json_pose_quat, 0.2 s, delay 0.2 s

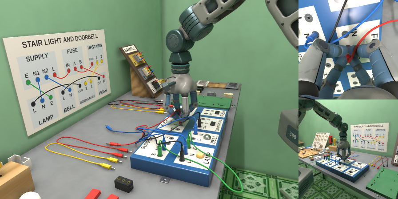R 425 -240 75, 0 0 -100, 0 -100 0, 4, tips 0 -13 154, 12 0 154, 0 11 154, -11 0 154. Base. Camera 651 449 396, -16 -93 -33, -98 18 -5
{"arm": {"position": [0.425, -0.240, 0.075], "rotation": [0.001, -1.000, -0.002, 0.001], "gripper": 0.004, "thumb": [0.000, -0.013, 0.154], "index": [0.012, 0.000, 0.154], "middle": [0.000, 0.011, 0.154], "ring": [-0.011, 0.000, 0.154]}, "base": [0.000, 0.000, 0.000]}

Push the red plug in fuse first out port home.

{"arm": {"position": [0.425, -0.240, 0.064], "gripper": 0.000, "thumb": [0.000, 0.015, 0.133], "index": [-0.029, 0.000, 0.117], "middle": [0.000, -0.029, 0.116], "ring": [0.030, 0.000, 0.116]}}
